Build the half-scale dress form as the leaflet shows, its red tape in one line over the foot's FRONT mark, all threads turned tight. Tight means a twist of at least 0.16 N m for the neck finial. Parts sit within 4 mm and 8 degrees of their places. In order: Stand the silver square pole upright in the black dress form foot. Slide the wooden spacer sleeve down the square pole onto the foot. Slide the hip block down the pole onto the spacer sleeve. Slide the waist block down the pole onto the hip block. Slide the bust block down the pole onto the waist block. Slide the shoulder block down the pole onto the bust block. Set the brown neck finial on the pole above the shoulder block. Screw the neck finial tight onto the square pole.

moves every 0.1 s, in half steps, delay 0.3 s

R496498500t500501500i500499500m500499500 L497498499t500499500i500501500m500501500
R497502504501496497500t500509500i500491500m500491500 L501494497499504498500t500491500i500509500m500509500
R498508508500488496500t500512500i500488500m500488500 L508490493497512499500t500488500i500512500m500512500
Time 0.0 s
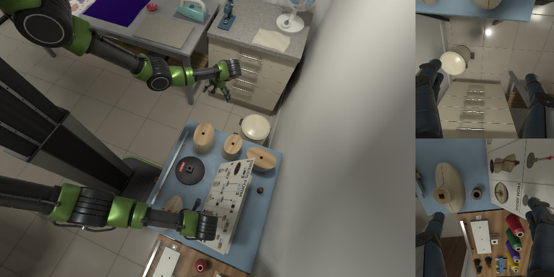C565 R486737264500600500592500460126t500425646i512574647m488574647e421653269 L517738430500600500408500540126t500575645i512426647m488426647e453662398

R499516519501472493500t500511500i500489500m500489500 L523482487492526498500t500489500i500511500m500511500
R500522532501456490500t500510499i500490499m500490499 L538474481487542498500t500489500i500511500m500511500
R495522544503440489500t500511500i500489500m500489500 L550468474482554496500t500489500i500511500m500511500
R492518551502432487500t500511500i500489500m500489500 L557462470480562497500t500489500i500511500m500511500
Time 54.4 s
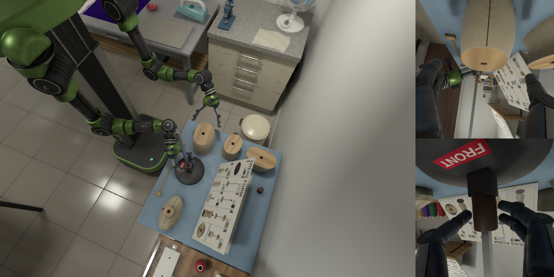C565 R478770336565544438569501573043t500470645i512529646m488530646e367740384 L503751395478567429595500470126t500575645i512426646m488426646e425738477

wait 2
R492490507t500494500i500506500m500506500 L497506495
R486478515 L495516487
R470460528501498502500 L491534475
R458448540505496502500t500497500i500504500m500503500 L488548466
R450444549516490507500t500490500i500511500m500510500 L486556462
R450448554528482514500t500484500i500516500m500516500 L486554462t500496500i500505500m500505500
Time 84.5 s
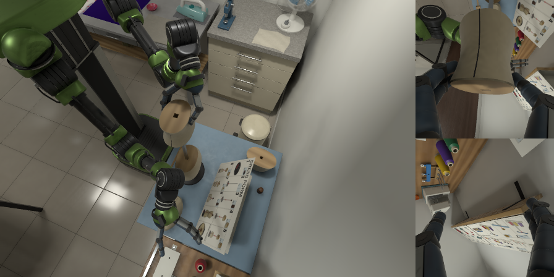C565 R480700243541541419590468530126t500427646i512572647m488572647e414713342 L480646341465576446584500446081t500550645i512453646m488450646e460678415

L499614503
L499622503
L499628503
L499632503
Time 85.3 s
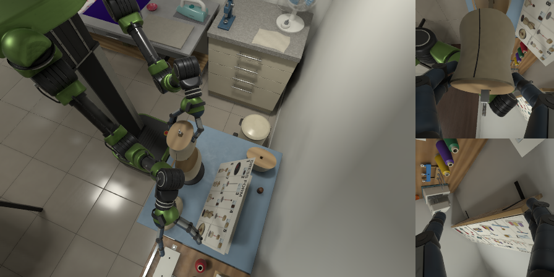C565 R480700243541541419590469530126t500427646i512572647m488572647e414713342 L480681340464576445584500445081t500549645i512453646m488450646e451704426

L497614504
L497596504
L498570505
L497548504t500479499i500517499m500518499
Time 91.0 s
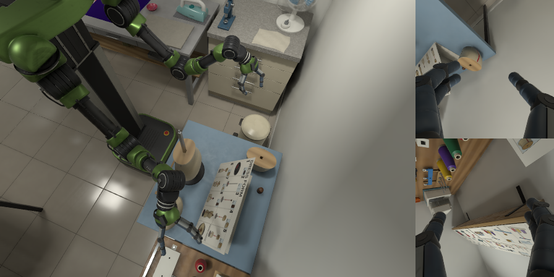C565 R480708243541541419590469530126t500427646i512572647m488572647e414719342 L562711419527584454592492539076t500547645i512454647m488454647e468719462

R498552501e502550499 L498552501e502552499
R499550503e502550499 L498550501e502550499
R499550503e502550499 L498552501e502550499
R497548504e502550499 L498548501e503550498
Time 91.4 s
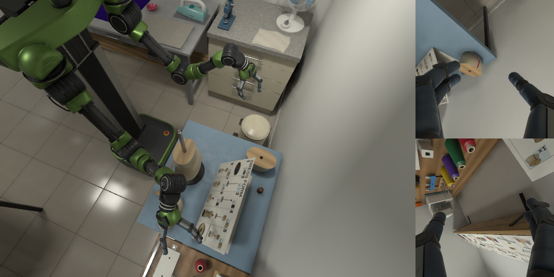C565 R480718243541541419590469530126t500427646i512572647m488572647e413729342 L561721419527584454592492539076t500547645i512454647m488454647e468729462

R497550502e502552499 L499550503e502552499
R497552502e502552499 L499552503e502552499
R498552501e502550499 L499552503e502552499
R498550501e502550499 L498552501e502552499
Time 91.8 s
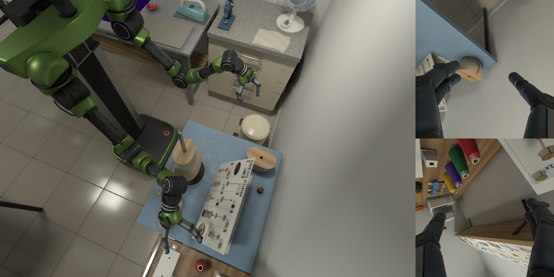C565 R480727243541541419590469530126t500427646i512572647m488572647e413738342 L561730419527584454592492540076t500547645i512454647m488454647e468738462

R498550501e502550499 L497552502e502552499
R498548501e503550498 L497550502e502550499
R498550501e502550499 L497550502e502550499
R499548503e503550498 L498548501e503548498
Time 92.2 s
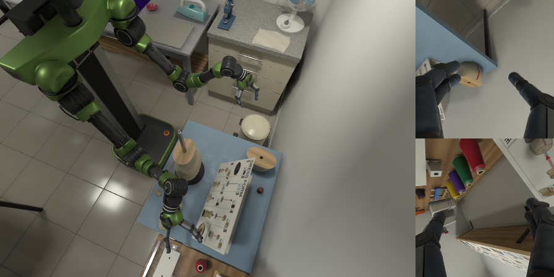C565 R480736243541541419590469530126t500427646i512572647m488572647e413747342 L562739419527584454592492540076t500547645i512454647m488454647e468747462

R499548503e503550498 L498548501e503550498
R499542503e505548497 L498542501e507548496
R498532501e505540497 L499534503e508540498
R498518501
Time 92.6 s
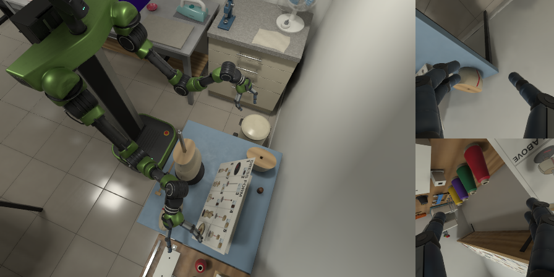C565 R480745243541541419590469530126t500427646i512572647m488572647e413755342 L561747419527584454592492540076t500547645i512454647m488454647e468756462

L499508503
L498500501
hold
hold
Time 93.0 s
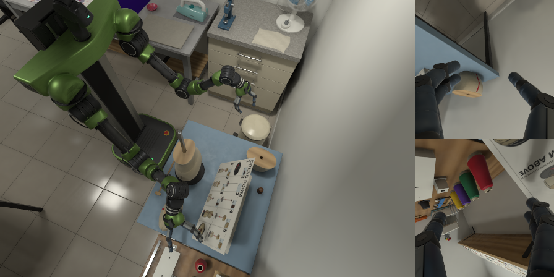C565 R480750243541541419590469530126t500427646i512572647m488572647e414763342 L562753419527584454592492540076t500547645i512454647m488454647e468763462

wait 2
R504484507499494498500
R512464514497488495500
R527430524491476489500
R540404535488466484500
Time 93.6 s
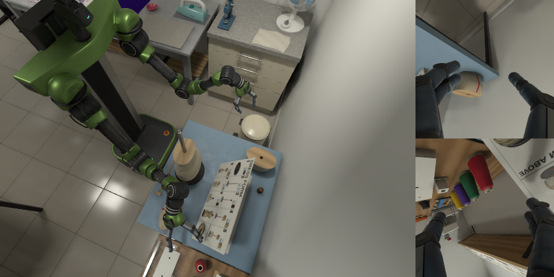C565 R480750243541541419590469530126t500427646i512572647m488572647e414763342 L561753419527584454592492540076t500547645i512454647m488454647e468763462

R548380544486458480500
R552370551486454480500
R550364557484452479500
R548364560484452479500
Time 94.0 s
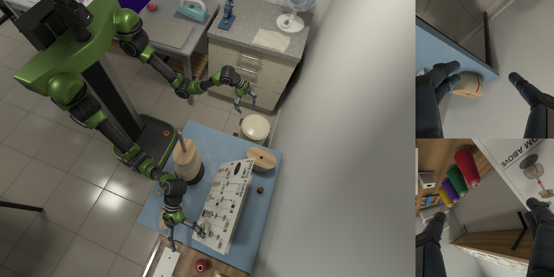C565 R484741246552536423585465541126t500427646i512572647m488572647e414763342 L561753419527584454592492540076t500547645i512454647m488454647e468763462

R544364565482454480500
R539364570482456480500
R534366577481458483500
R530368582481460483500
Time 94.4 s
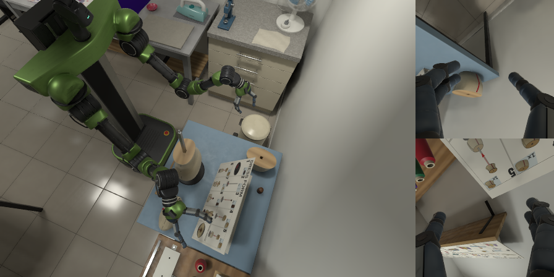C565 R493719255574523437566461564126t500427646i512572647m488572647e416760340 L561753419527584454592492540076t500547645i512454647m488454647e468763462

R527370588482462485500
R523374593482464485500
R521376598481468487500
R517380603481472490500
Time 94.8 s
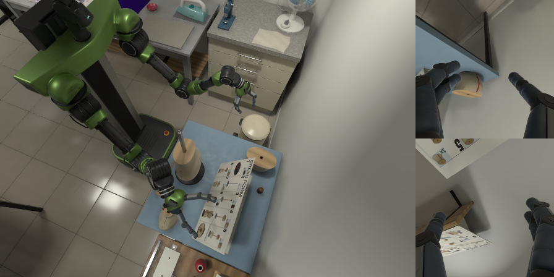C565 R500696268589509456544463582126t500427646i512572647m488572647e420755338 L561753419527584454592492540076t500547645i512454647m488454647e468763462

R515384608481474490500
R515388611482478492500
R517392616483480494500
R522400621484484495500
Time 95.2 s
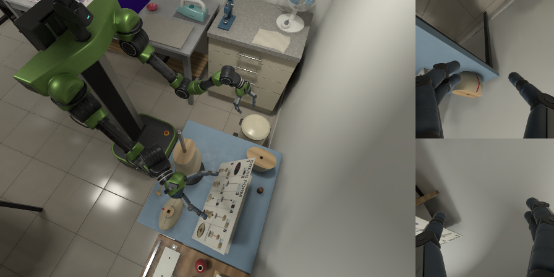C565 R505675284596499473525470592126t500427646i512572647m488572647e426748337 L561753419527584454592492540076t500547645i512454647m488454647e468763462

R532412626485488497500
R543430629486490499500
R558460631489494504500
R569490626491498508500
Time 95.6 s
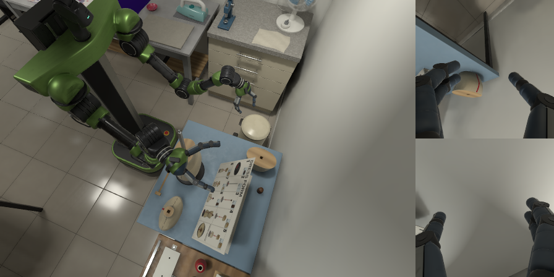C565 R508657303599493485513479597126t500427646i512572647m488572647e435739341 L561753419527584454592492540076t500547645i512454647m488454647e468763462

R576530615495500512500
R578564601497502515500
R573596585500502516500
R566614573500502516500
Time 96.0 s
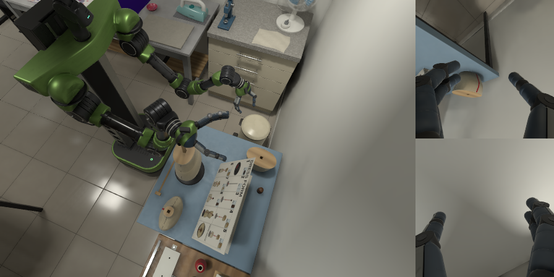C565 R518648325599494490509486599126t500427646i512572647m488572647e444733355 L561753419527584454592492540076t500547645i512454647m488454647e468763462

R561630560502502515500
R557634553500502516500
R555638549501504518500
R553640548501506518500
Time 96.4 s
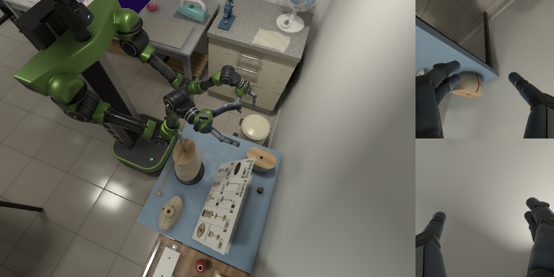C565 R531662340599503489511488599126t500427646i512572647m488572647e446738370 L562753419527584454592492540076t500547645i512454647m488454647e468763462

R552642547501508518500
R552642544501508518500
R551640542499508519500
R552642539499508519500
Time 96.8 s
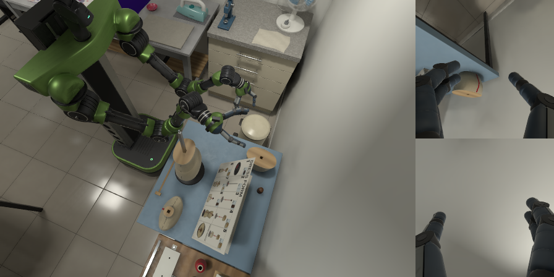C565 R541685349598512487515489598126t500427646i512572647m488572647e441748378 L562753419527584454592492540076t500547645i512454647m488454647e468763462

R550644536498510522500
R549646530498512522500
R544646517498514522500
R539646503498514522500
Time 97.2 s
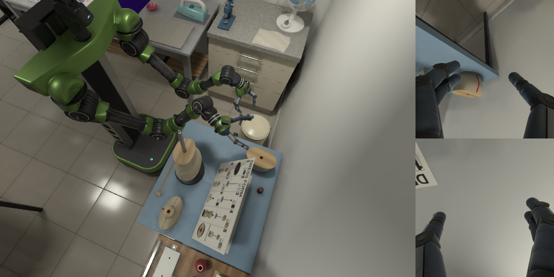C565 R550710356596523482520491597126t500427646i512572647m488572647e437754384 L562753419527584454592492540076t500547645i512454647m488454647e468763462

R531642485498514522500
R523632471497514520500
R514604467497512515500
R507572471498510513500
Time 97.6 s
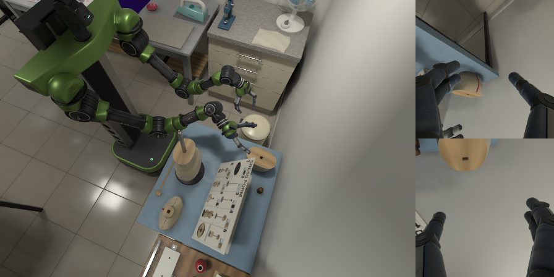C565 R559735359591534475529495596126t500427646i512572647m488572647e436755387 L562753419527584454592492540076t500547645i512454647m488454647e468763462

R502538483
hold
hold
hold
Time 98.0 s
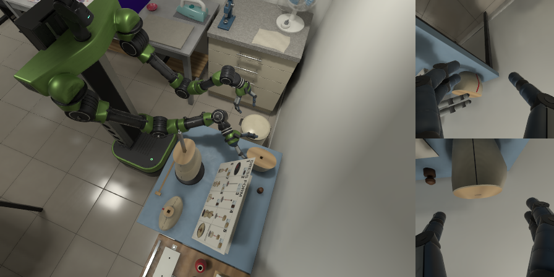C565 R562755354585543468536499593126t500427646i512572647m488572647e437754387 L562753419527584454592492540076t500547645i512454647m488454647e468763462

hold
hold
R497498499
R496498497
R495498496
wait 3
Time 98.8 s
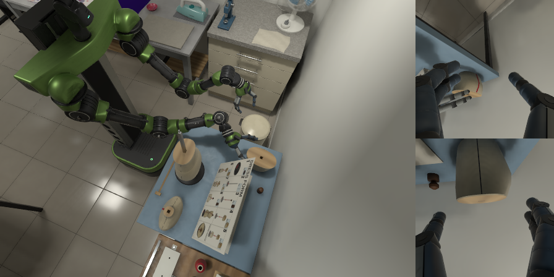C565 R562757354583544467537500593126t500427646i512572647m488572647e438753386 L562753419527584454592492540076t500547645i512454647m488454647e468763462

R505506497
R512512493
R527526487
R539534483
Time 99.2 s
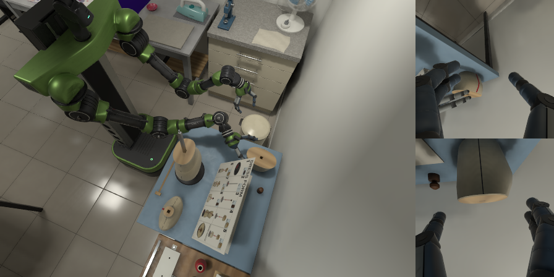C565 R562757353583544467537500593126t500427646i512572647m488572647e438753386 L562753419527584454592492540076t500547645i512454647m488454647e468763462

R545540482
R545540482499500498500t500503500i500496500m500496500
R533532486t500511500i500489500m500488500
R522522490i500489500
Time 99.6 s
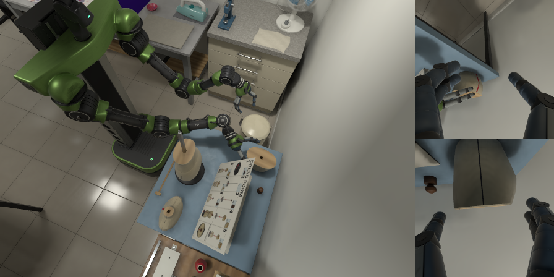C565 R567762351583544467537500593126t500427646i512572647m488572647e440750385 L562753419527584454592492540076t500547645i512454647m488454647e468763462

R510510494t500510499i500490499m500489499
R504504495t500501500i500499500m500502500
Rt500508502i500492502m500496501
Rt500519504i500483504m500489503
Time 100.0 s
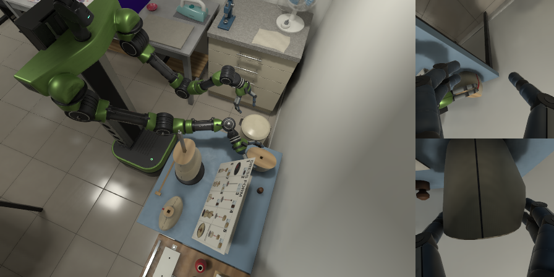C565 R573767349584543467537500593110t500435646i512564646m488561647e446741384 L562753419527584454592492540076t500547645i512454647m488454647e468763462

Rt500527503i500476504m500480502
Ri500475503
Rt500528501i500473502m500482500
hold
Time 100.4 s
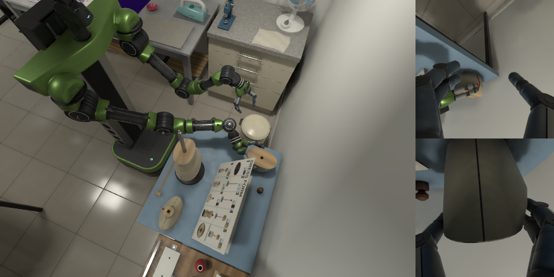C565 R574767348584543467537500593107t500437646i512565646m488558648e447739384 L561753419527584454592492540076t500547645i512454647m488454647e468763462

R497496499
R496486500
R497464502
R497436502
R494404506499498498500
R490380510499494498500
R486362515499488498500
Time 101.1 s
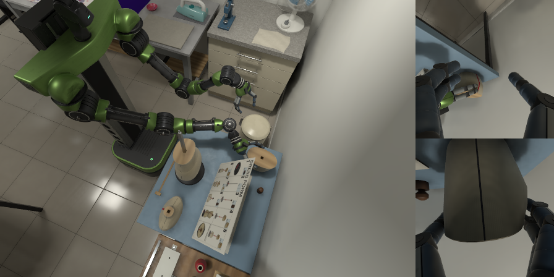C565 R574766348583544467537500593106t500438646i512565646m488557648e447739384 L562753419527584454592492540076t500547645i512454647m488454647e468763462

R482350517501484497500
R474344515502482499500
R467342511501480497500
R458342507499478498500
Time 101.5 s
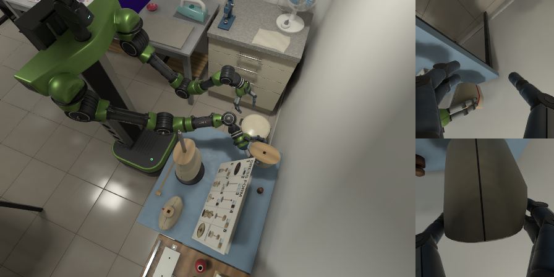C565 R573749350585544469534500594106t500438646i512565646m488557648e446740384 L562753419527584454592492540076t500547645i512454647m488454647e468763462

R452344504499476498500
R444348499500476500500
R440350495500476500500
R435352495500476500500
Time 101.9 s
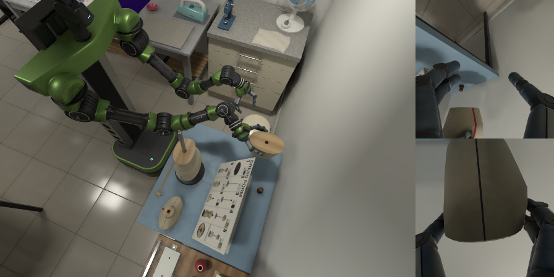C565 R569723353588543479523500597106t500438646i512565646m488557648e447739383 L562753419527584454592492539076t500547645i512454647m488454647e468763462

R430354494499474498500
R425356494499474498500i500472502
R420358492500472500500
R415360493500470500500
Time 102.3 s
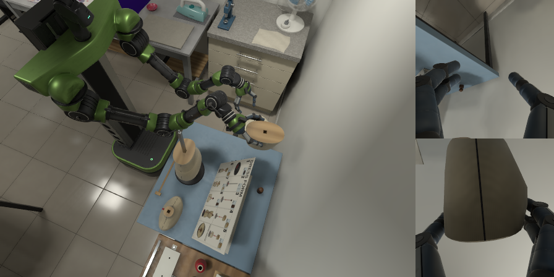C565 R560698353590544492509500600106t500438646i512565646m488557648e449734379 L562753419527584454592492539076t500547645i512454647m488454647e468763462

R410364491500468500500
R405368490500468500500
R400374485501466502500
R392382480500462500500
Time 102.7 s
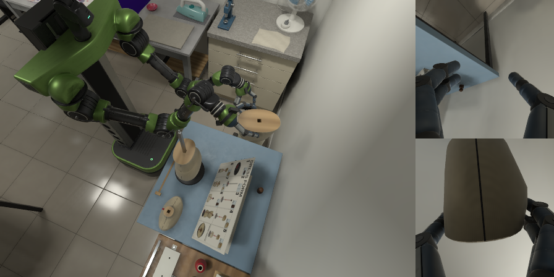C565 R547675352590544506494500600106t500438646i512565646m488557648e452724372 L562753419527584454592492539076t500547645i512454647m488454647e468763462

R384394474500458500500
R378410463501450497500
R375426453501442497500
R377444445501434497500
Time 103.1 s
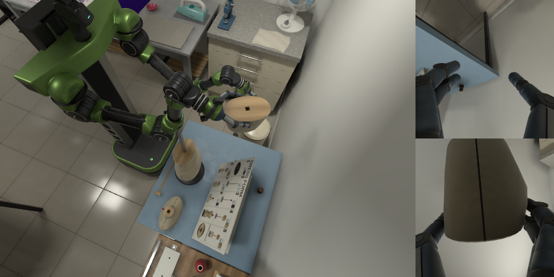C565 R531654351587544523474500597106t500438646i512565646m488557648e453711361 L562753419527584453592492539076t500547645i512454647m488454647e468763462

R384460441500428500500
R386472440503426501500
R387482442503424501500
R384490446504426500500
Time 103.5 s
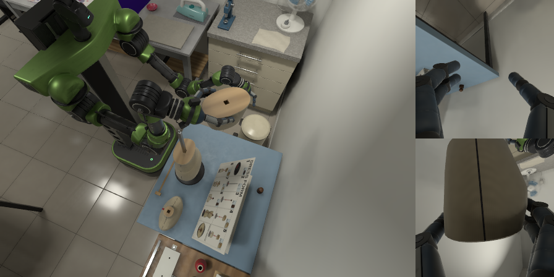C565 R511640345576544549446501584106t500438646i512565646m488557648e446701340 L562753419527584454592492539076t500547645i512454647m488454647e468763462

R386496452503428498500
R400500460503438498500
R419502470502452499500
R446504482502470499500
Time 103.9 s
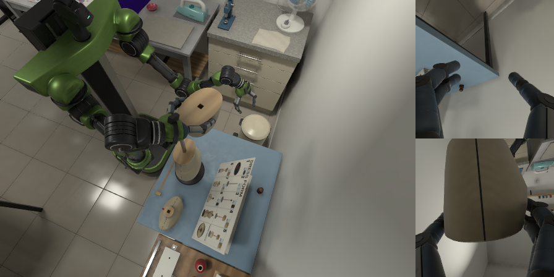C565 R492637336548544576415500553106t500438646i512565646m488557648e432695320 L561753419527584454592492540076t500547645i512454647m488454647e468763462

hold
hold
R497498502501498502500
hold
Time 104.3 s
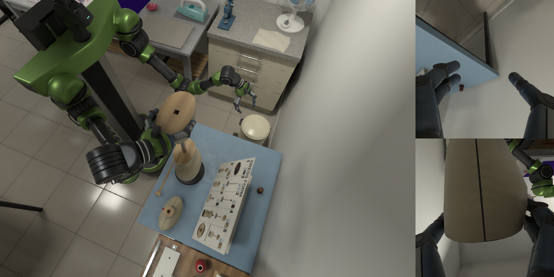C565 R476638331523544587403501526106t500438646i512565646m488557648e424692312 L561753419527584454592492539076t500547645i512454647m488454647e468763462

R499496503
hold
R499496503502500499500
Ri500471502
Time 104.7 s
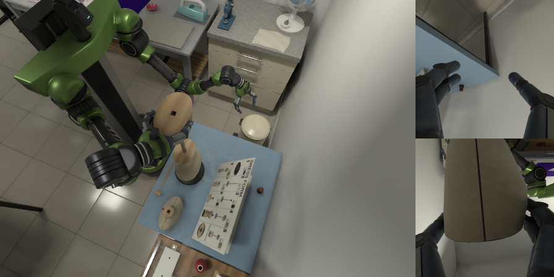C565 R475638330521544588403500523106t500438646i512565646m488557648e423692312 L561753419527584454592492539076t500547645i512454647m488454647e468763462

hold
R497498504
R497504504
R498512505501500502500
